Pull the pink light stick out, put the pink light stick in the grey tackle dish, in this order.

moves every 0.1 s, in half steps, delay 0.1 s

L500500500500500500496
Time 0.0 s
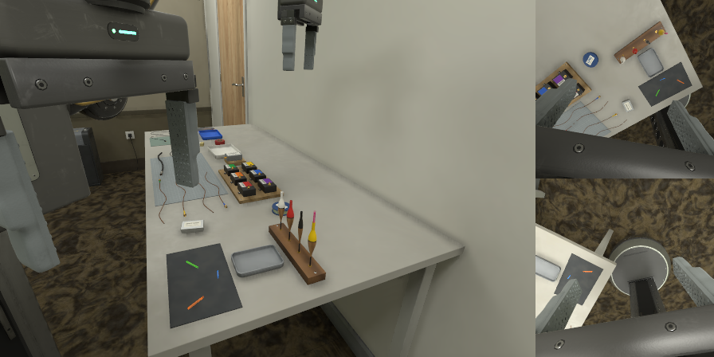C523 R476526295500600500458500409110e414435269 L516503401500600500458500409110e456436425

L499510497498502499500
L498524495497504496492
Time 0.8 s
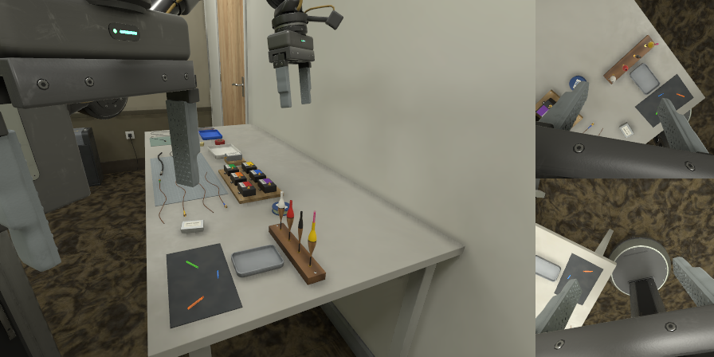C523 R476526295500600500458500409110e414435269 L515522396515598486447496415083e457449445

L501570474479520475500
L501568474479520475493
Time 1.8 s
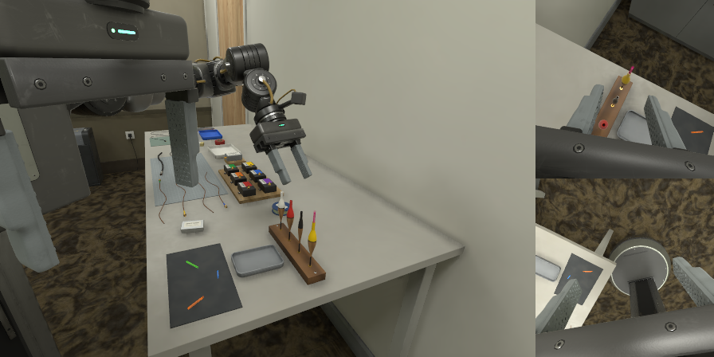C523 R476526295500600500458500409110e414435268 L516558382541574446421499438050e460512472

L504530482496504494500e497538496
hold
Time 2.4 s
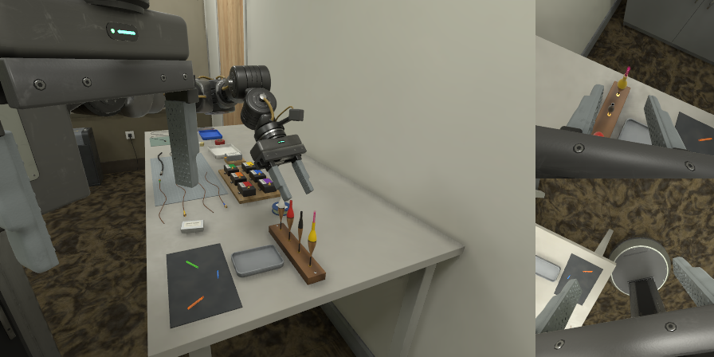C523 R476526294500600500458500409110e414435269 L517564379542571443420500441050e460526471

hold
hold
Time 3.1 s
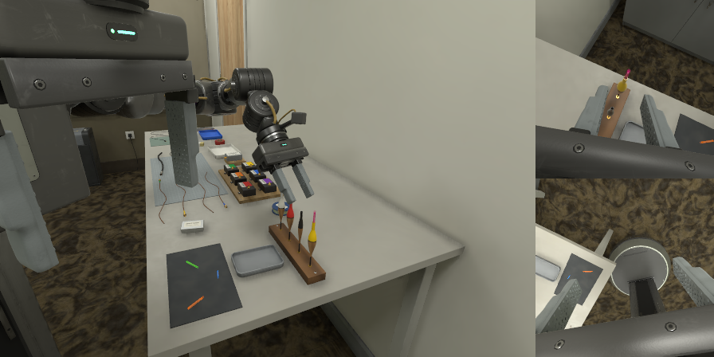C523 R476526295500600500458500409110e414435269 L519566377542571443419500441033e462528469

L524522467
L520516472
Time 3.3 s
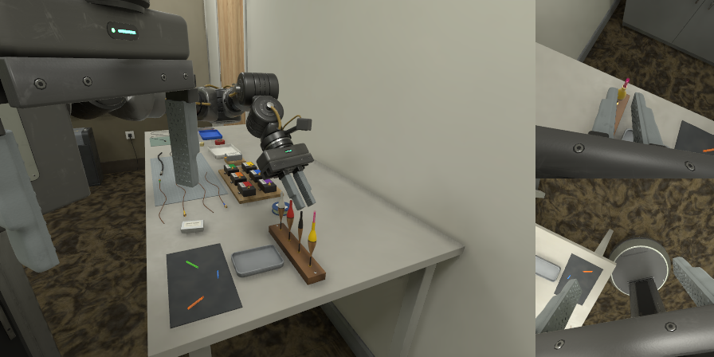C523 R476526294500600500458500409110e414435269 L521568373542571443419500441018e466534465

L514510480
L509508485
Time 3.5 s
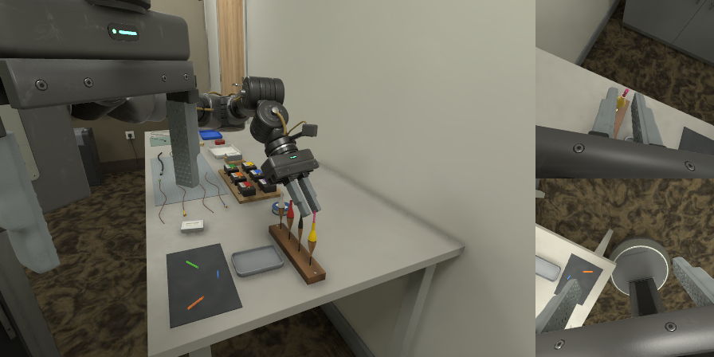C523 R476526294500600500458500409110e414435269 L524570370542571443419500441018e469538462

hold
hold
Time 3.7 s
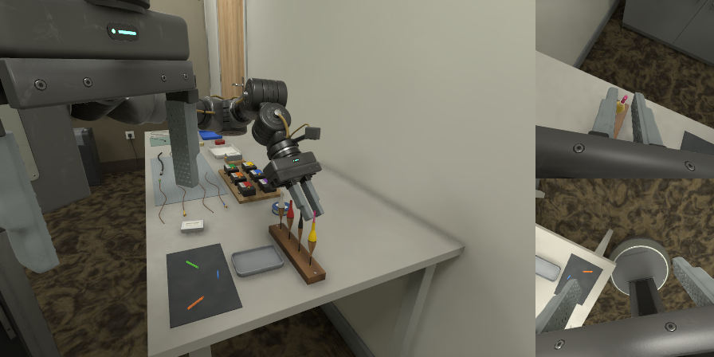C523 R476526294500600500458500409110e414435269 L525571368542571443419500441018e471540460

L500500500
L500500500500500500482
hold
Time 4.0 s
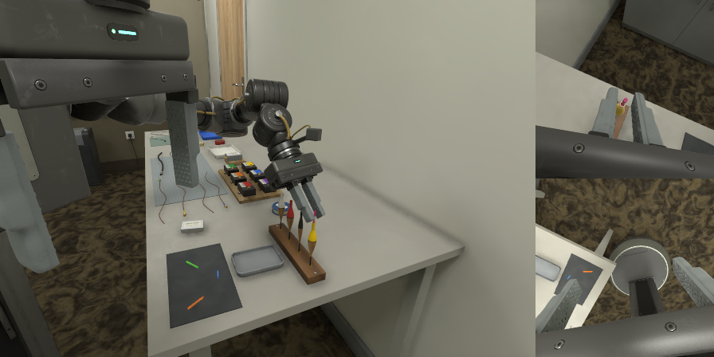C523 R476526294500600500458500409110e414435269 L525571368542571443419500441018e471540459

hold
hold
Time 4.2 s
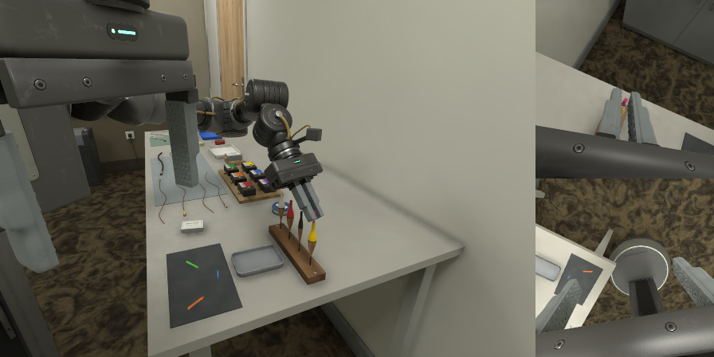C523 R476526294500600500458500409110e414435269 L525571368542571443419500441004e471541459

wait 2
L500496500
L500488500
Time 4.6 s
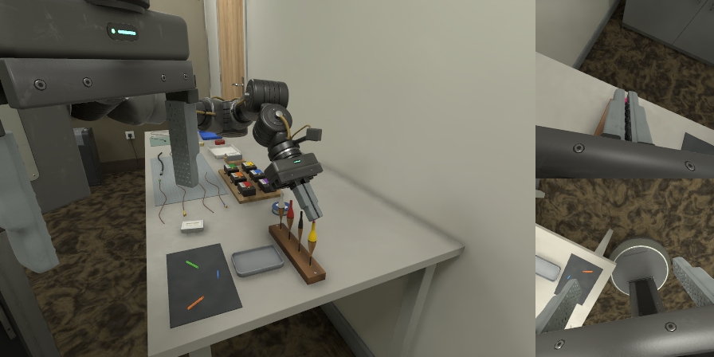C523 R476526294500600500458500409110e414435269 L525571368542571443419500441003e471541459

L500478500
L500470500e507478503
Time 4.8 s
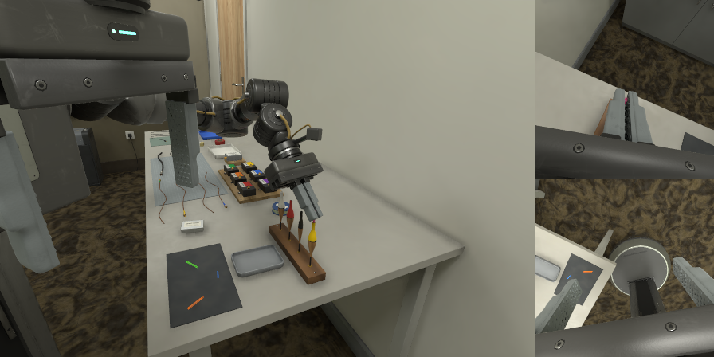C523 R476526294500600500458500409110e414435269 L525570368541571443419500441003e471540459

L500468500e506472505
L498470499e507472503
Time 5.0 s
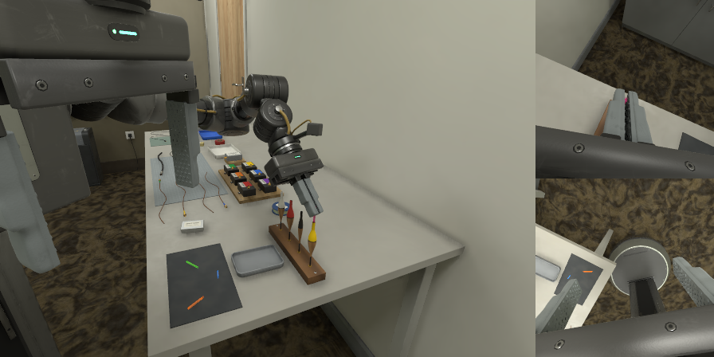C523 R476526294500600500458500409110e414435269 L525568368542571443419500441003e472538459

L500476500e505480503
L500488500
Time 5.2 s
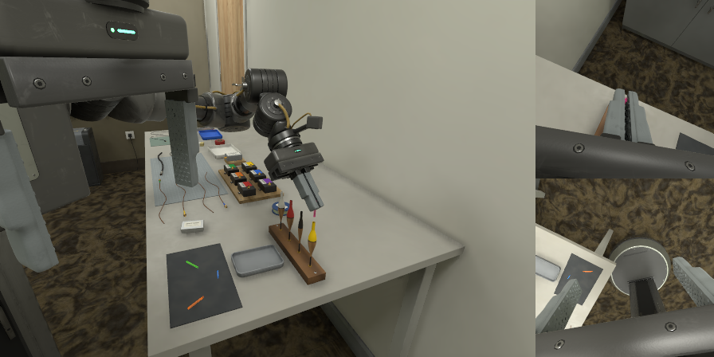C523 R476526294500600500458500409110e414435269 L525564368542571443419500441003e473535459

hold
hold
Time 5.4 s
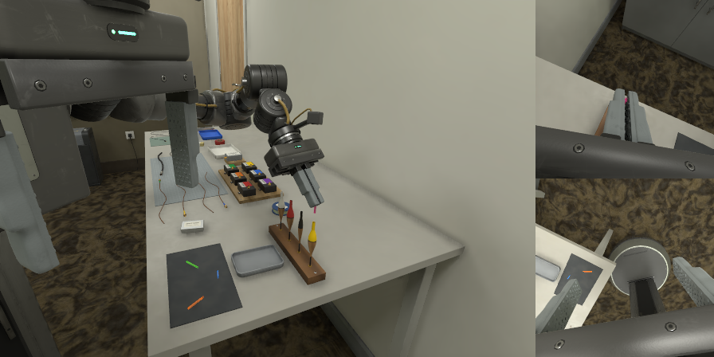C523 R476526294500600500458500409110e414435269 L525563368542571443419500441003e473534460

hold
L492500503504502502500
L481500507511504505500e509484500
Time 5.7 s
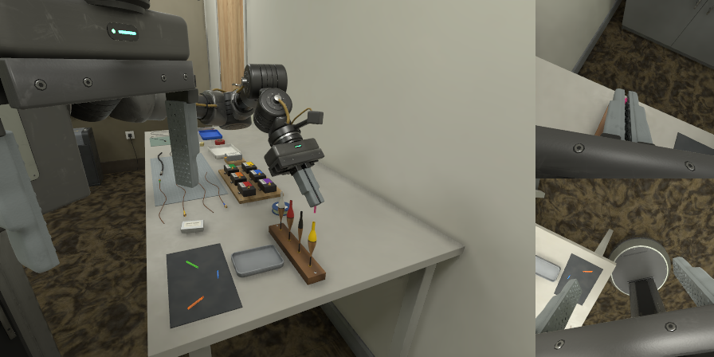C523 R476526294500600500458500409110e414435269 L525563368542571443419500441003e473534459

L468504512518506508500e519472491
L458508514525508514500e530468483
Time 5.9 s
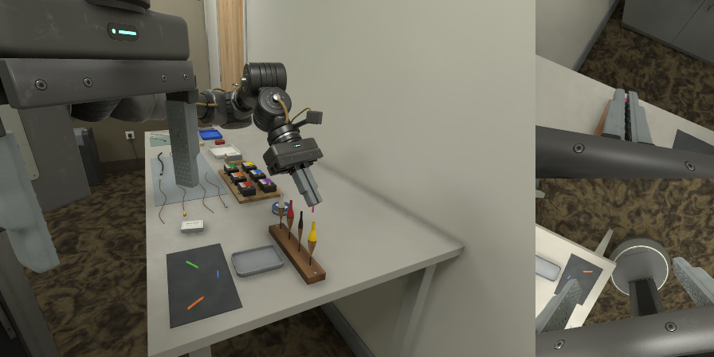C523 R476526294500600500458500409110e414435269 L523563369540573445419500442003e474533459

L453516516528510515500e531460481
L452520513530510516500e533444480
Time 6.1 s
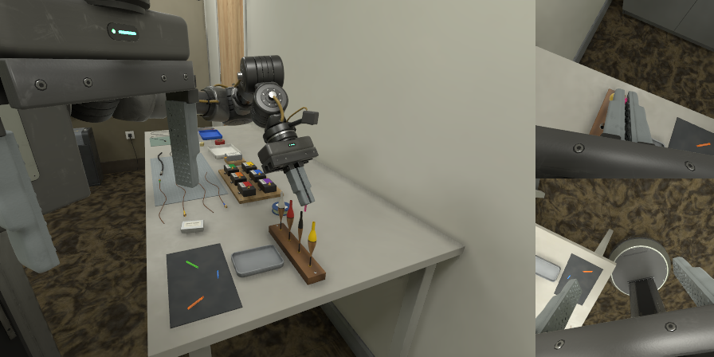C523 R476526294500600500458500409110e414435269 L519564370536579450417502444003e477530458

L452526513530510516500e531432481
Re499500502 L453530511532510517500e534428474
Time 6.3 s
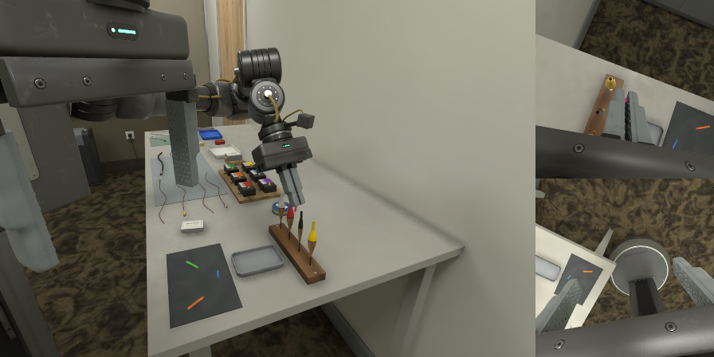C523 R476526294500600500458500409110e414435269 L515566372530585457415503447003e479525456

Re499498502 L454536509532510517500e538430467
Re500500500 L456540508532510517500e542434453
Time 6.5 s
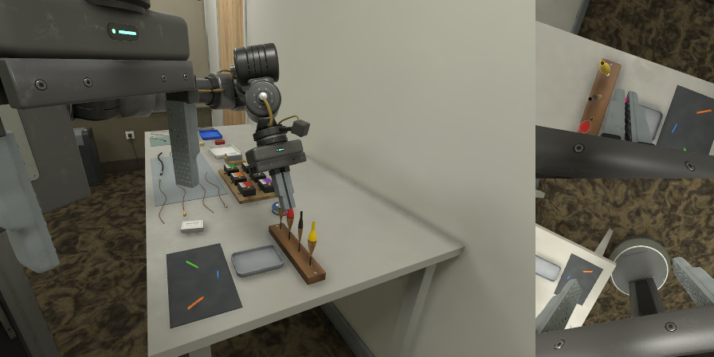C523 R476526294500600500458500409110e414435269 L510569373524591465413504450003e483518454

L461542508534510518500e545444446
L464544505534510518500e549456432
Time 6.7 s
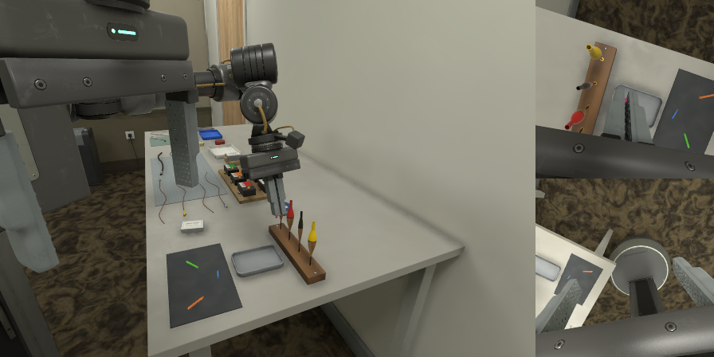C523 R476526294500600500458500409110e414435269 L506573374518595474411504454003e486511450

L469546505534510518500e549464428
L471548504532510517500e546468420
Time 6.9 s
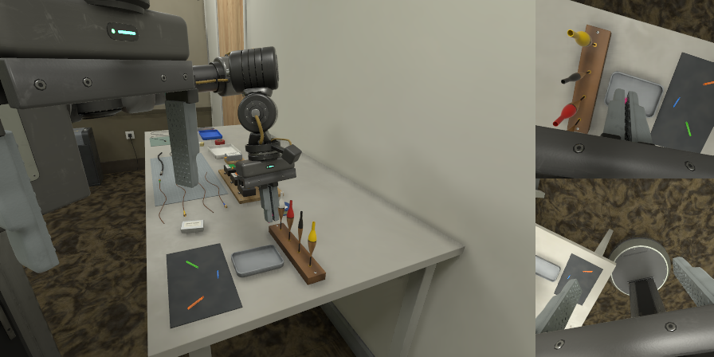C523 R476526294500600500458500409110e414435269 L502577375512598485410504457003e491506444

L474546503532510517500e545480417
L477548502532510517500e544490410
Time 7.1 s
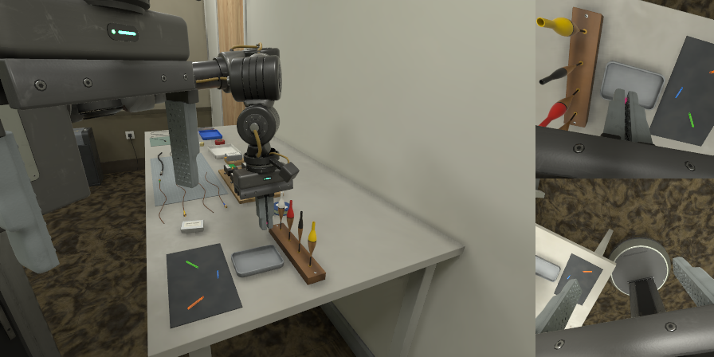C523 R476526294500600500458500409110e414435269 L499582375505600496408504461003e495503436

L481548502532510517500e540496409
L486544502529510514500e533496410
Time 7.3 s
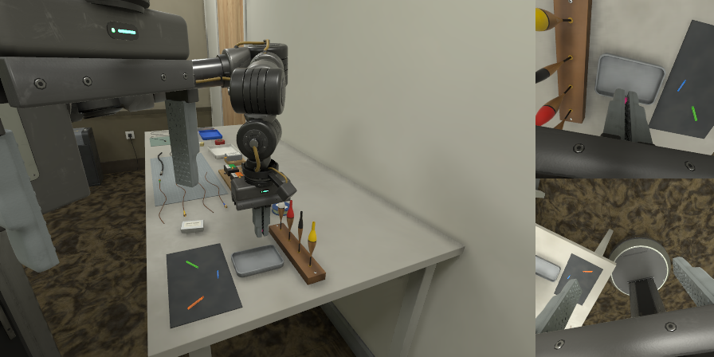C523 R476526294500600500458500409110e414435269 L497587375500600507407502465003e500502427

L488536501524508511500e525496419
L493526501518506508500e518496442
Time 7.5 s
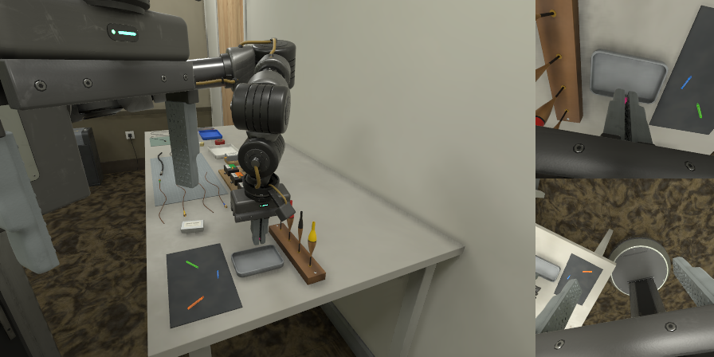C523 R476526294500600500458500409110e414435269 L495592376495598518405501468003e503502418

L497514501e508502468
Le504500486
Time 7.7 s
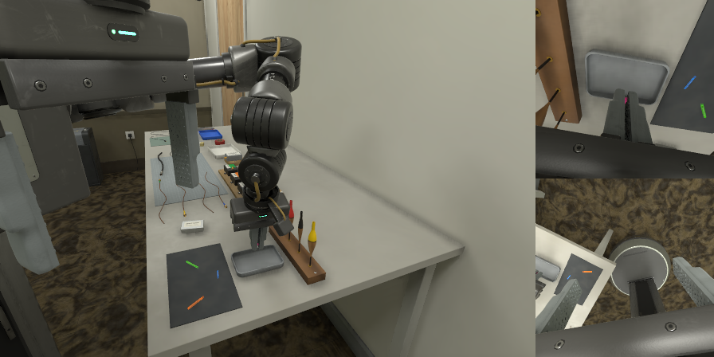C523 R476526294500600500458500409110e414435269 L495595376493597525405501470003e505501412

L500502500500500500500
hold
